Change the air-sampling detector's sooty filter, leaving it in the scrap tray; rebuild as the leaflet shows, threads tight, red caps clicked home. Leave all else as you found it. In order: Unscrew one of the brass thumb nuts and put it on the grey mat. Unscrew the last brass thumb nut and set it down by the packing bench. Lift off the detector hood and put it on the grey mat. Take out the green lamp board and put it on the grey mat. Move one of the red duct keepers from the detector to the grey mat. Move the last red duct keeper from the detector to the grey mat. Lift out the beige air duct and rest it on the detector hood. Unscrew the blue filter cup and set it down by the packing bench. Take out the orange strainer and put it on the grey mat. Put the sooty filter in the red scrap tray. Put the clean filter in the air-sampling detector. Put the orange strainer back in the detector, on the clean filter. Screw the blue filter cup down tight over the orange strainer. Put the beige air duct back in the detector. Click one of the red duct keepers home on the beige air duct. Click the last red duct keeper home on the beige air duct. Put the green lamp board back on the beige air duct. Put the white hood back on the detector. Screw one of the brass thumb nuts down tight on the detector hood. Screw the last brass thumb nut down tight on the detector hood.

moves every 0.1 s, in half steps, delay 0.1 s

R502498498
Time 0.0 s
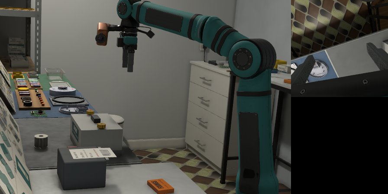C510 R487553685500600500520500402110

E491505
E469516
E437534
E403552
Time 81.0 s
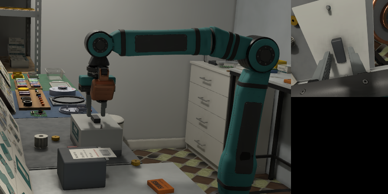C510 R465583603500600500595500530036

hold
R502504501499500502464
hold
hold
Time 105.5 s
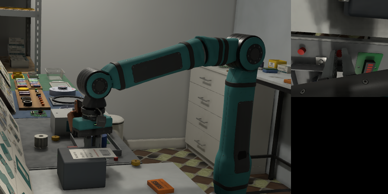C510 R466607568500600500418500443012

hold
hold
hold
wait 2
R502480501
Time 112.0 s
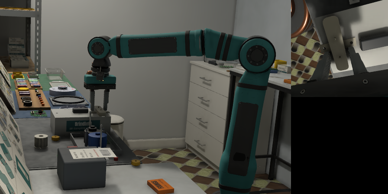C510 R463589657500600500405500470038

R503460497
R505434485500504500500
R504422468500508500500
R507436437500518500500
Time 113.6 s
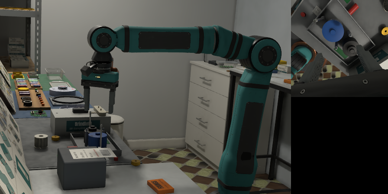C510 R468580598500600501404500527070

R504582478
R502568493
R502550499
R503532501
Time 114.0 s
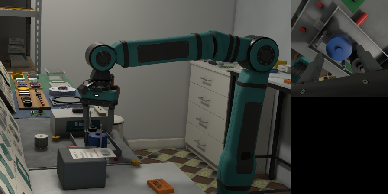C510 R468593593501600500405500531070

R503520501
hold
R502504499
hold
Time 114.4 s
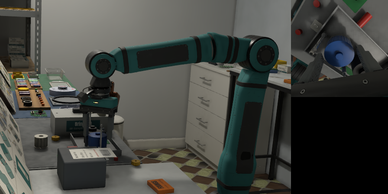C510 R468597593501600500405500531070

hold
hold
R503498501501500502482
hold
hold
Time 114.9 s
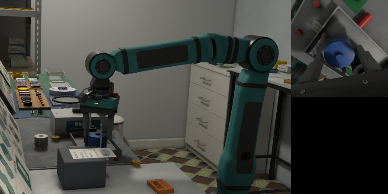C510 R468597593500600500405500531059

R501498502500500500500
R501498502500492500492
R501498502500454500500
R501498502500408500500
R501498502500372500500
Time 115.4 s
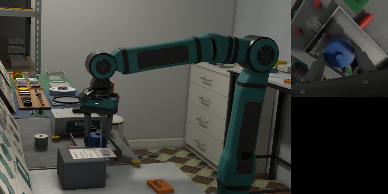C510 R468597593500600500402500519059

R502498502500358500500
R502498500500354500500
R502498501500362500500
R502498501500400500500
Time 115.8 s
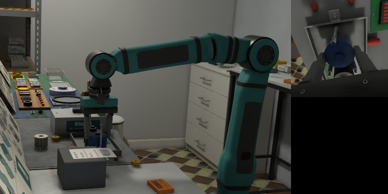C510 R468597593500600500417500444059

hold
R501498501
hold
hold
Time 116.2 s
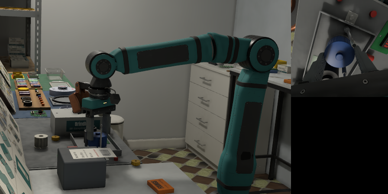C510 R468596593500600500440500420059

hold
R501498502500500500510
R501498502500500500509
hold
hold
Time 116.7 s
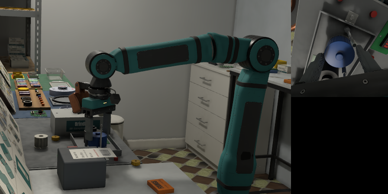C510 R468597593500600500440500420068

R503494500
R503486500
R503480500
R503478500
R503482500
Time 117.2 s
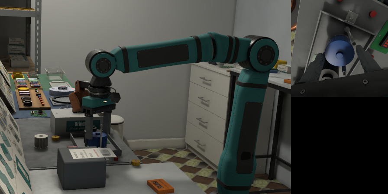C510 R468595593500600500440500420068

hold
R500492500
hold
hold
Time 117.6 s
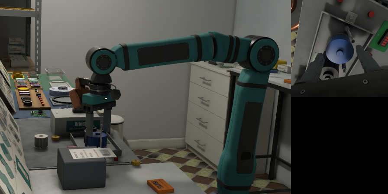C510 R468593593500600500440500420068

hold
R503498500500544500460
R503500500500588500460
R503500500500624500470
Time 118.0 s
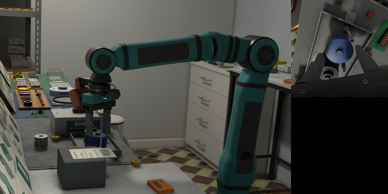C510 R468593593500600500432500427044

R501500501500636500500
R502498501500638500500
R502498501500640500500
R502498500500640500500
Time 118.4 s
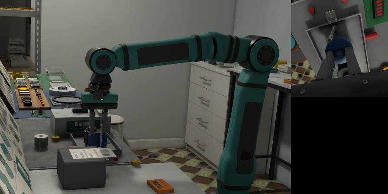C510 R468593593500600500400500494025

R502498500500640500500
R502498500500640500500
R501498502500632500500
R501500502500596500500
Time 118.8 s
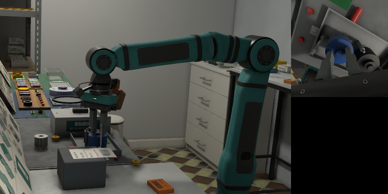C510 R468593593500600500426500568025

hold
hold
hold
hold
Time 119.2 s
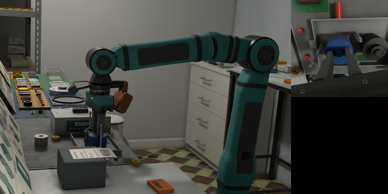C510 R468593593500600500452500587025

hold
R502496501500500500475
hold
hold
hold
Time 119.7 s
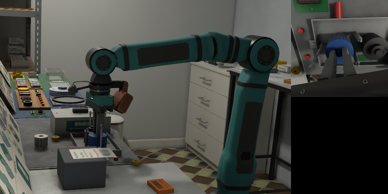C510 R468593593500600500451500587013

R502496501500476500500
R502496501500430500500
R502496501500388500500
R502496501500364500500
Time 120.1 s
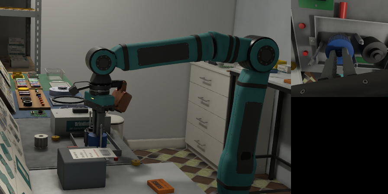C510 R468593593500600500428500569013

R501496501500356500500
R501496502500354500500
R501496502500354500500
R500496502500354500500
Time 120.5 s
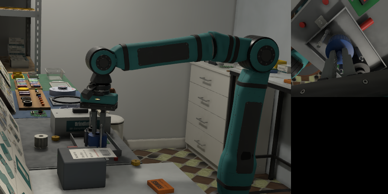C510 R468593593500600500400500494013

R500496502500354500500
R502496501500354500500
R502496501500354500500
R502496501500354500500
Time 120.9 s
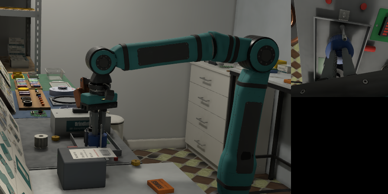C510 R468593593500600500437500422013

R501496502500354500500
R501496502500352500500
R501496502500352500500
R502496500500354500500
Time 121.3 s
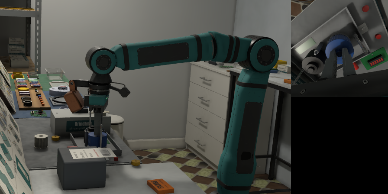C510 R468593593500600500516500401013

R502496500500354500500
R502496501500354500500
R502496501500354500500
R501496501500354500500
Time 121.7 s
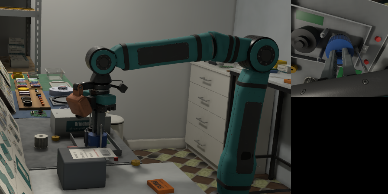C510 R468593593500600500584500445013

R501496502500354500500
R503496501500352500500
R502496502500352500500
R502496502500354500500
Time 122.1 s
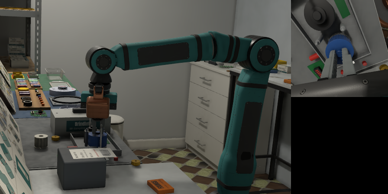C510 R468593593500600500597500526013

R502496501500354500500
R502496501500354500500
R502496501500354500500
R501496502500354500500
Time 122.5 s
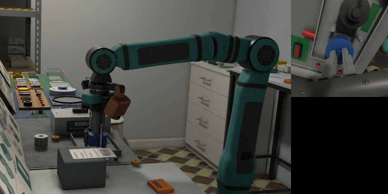C510 R468593593500600500546500589013

R501496502500378500500
R501496502500422500500
hold
hold
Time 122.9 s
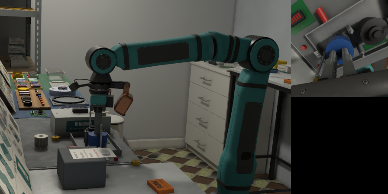C510 R468593593500600500493500600013

hold
hold
R502498500500500500500
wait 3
R502496502500544500512
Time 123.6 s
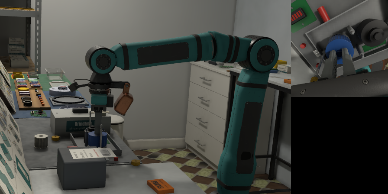C510 R468593593501600500492500600013

R502496502500586500500
R502496502500622500500
R502496502500636500500
R501496502500642500500
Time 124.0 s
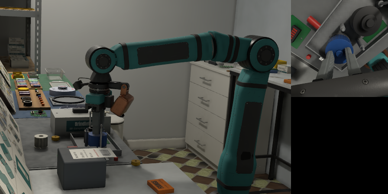C510 R468592593501600500547500588025

R501496502500646500500
R501498502500646500500
R503498500500646500500
R503498499500646500500
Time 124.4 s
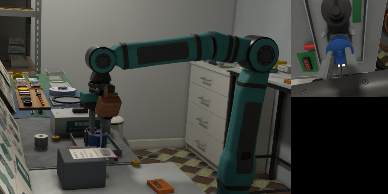C510 R468592594501600500597499525025

R502498499500646500500
R502498500500646502500
R502498502500646502500
R503498501501646502500
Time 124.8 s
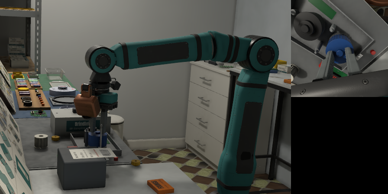C510 R468592593500600500577500437025

R503498501500646500500
R500498500500646500500
R502498501500646500500
R502498501500646500500
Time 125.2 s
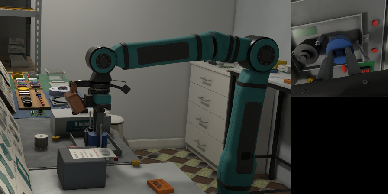C510 R468592593500600500516500401025

R502498500500646500500
R502496500500646500500
R502496499500646500500
R503498501500646500500
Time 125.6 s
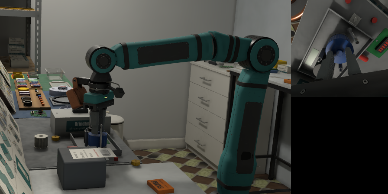C510 R468592593500600499437500422025

R503498500500644500500
R502498501501644498500
R500498500503646499500
R500498500502646501500
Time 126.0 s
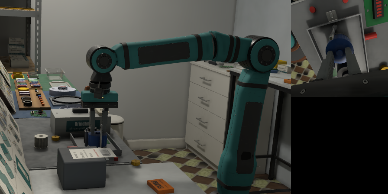C510 R468592593500600500400500493025

R502500500500646500500
R502500502500646500500
R503500501500642500500
R501500502500608500500
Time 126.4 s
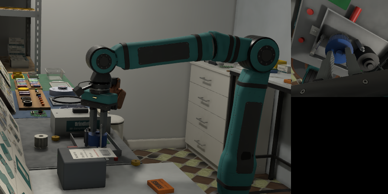C510 R468593593500600500428500569025

R503498500500564500500
R502498501
hold
hold
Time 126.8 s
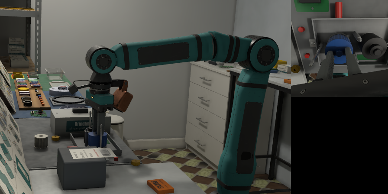C510 R468593594500600500450500587025

hold
R503498499500500500475
hold
hold
hold
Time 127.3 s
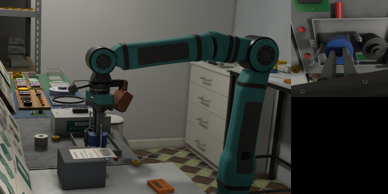C510 R468593593500600500450500587013

R502498501500482500500
R502498501500440500500
R502498501500396500500
R502498501500368500500
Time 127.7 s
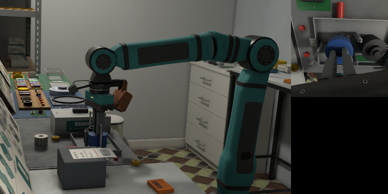C510 R468593593500600500436500577013

R501498501500358500500
R501498502500356500500
R503498501500354500500
R502498502500354500500
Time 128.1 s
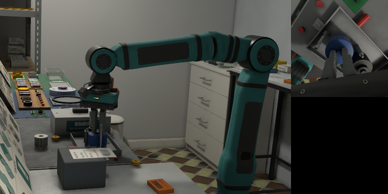C510 R468593593500600500400500507013

R502498502500354500500
R501498502500356500500
R502498501500356500500
R502498501500354500500
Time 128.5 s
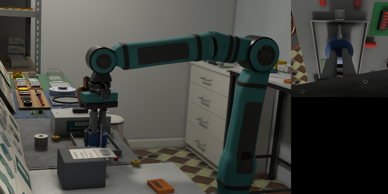C510 R468592593500600500427500431013

R501498502500354500500
R501498502500354500500
R501498502500354500500
R502498502500354500500
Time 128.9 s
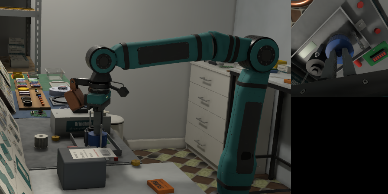C510 R468592593500600500502500400013

R502498500500354500500
R502498501500356500500
R502498501500356500500
R501498501500356500500
